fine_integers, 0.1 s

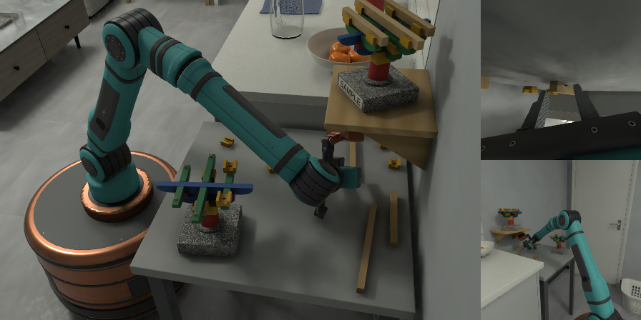R 858 -246 25, 39 76 -53, -92 31 -23, 42. Base. Camera 762 -1138 805, -15 76 -64, 99 14 -7
85847,-24582,2504,-13717,16744,4817,4247,0,0,0

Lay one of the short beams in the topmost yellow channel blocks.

86186,-22650,2408,-13653,17276,5599,4247,1,2,0
